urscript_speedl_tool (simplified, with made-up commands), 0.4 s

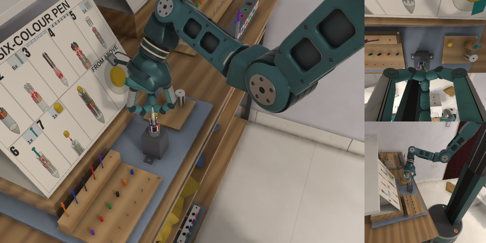R -68 615 618, 1 100 1, 81 -1 59, 1, tips 0 -8 136, 9 5 137, -7 4 137. Base. Camera 760, 0 73 69, 100 0 0

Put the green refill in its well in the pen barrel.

speedl(in_tool([0.000, 0.000, 0.000, 0.00, 0.00, 0.00]), a=5)
rq_move(248)
set_thumb([0.000, -0.026, 0.016])
set_index([0.038, 0.020, 0.030])
set_middle([-0.038, 0.018, 0.028])
set_base([0.000, 0.000, 0.000])
